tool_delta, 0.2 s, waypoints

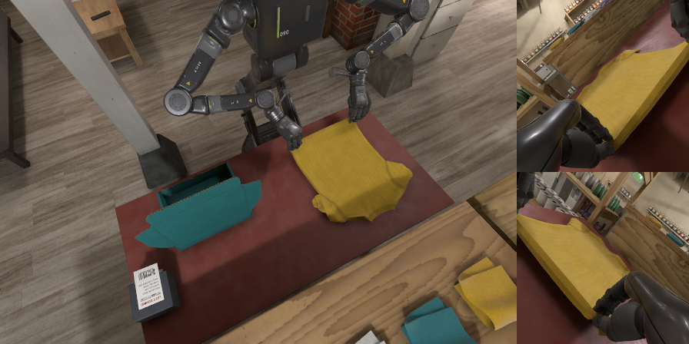R 108 877 606, 18 97 -17, 72 -25 -65, 0, tips 16 41 124, 23 52 126, 7 51 127, -13 47 121, -28 49 110. L 353 877 727, 1 97 -25, -7 25 97, 0, tips 16 -40 125, 22 -53 127, 5 -50 126, -13 -47 122, -28 -49 109. Base. Camera 932, -4 88 48, 100 5 0

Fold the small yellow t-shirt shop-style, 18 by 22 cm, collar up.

R510471512506501498500t504535481i496481491m498486492r500500500l500500500 L510529511495500502500t503462480i497522490m500511494r500500500l500500500 B500500500
